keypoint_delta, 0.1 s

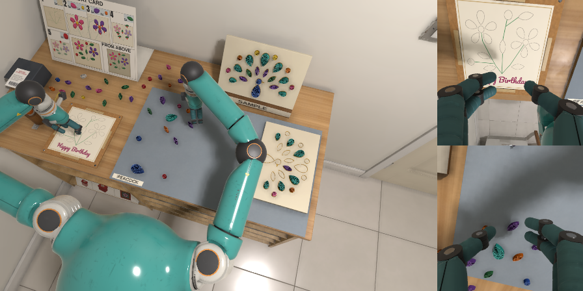R -78 918 537, -1 100 -1, 11 -1 -99, 41, tips 0 -29 146, 12 29 147, -12 29 147. L -530 900 454, 0 100 1, 96 1 -27, 40, tips 0 29 145, 12 -28 147, -12 -28 147. Base. Camera 1812, 1 92 40, 100 -1 0

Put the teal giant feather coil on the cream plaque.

R496500500501499500501499500t500500500i500500500m500501500 L496501500498500502506501500t500500500i500500500m500500500 B498519539
